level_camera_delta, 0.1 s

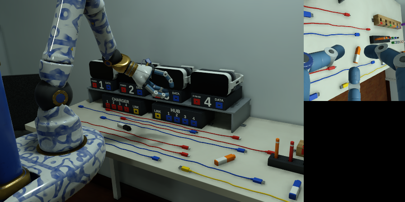R 38 370 1187, 82 57 0, 29 -42 -86, 32, tips 0 -24 147, 21 12 147, -21 12 146. Base. Camera 612, -2 33 94, 100 6 0

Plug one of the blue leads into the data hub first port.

R499499499500500500500i500500500m500500500 B520485474
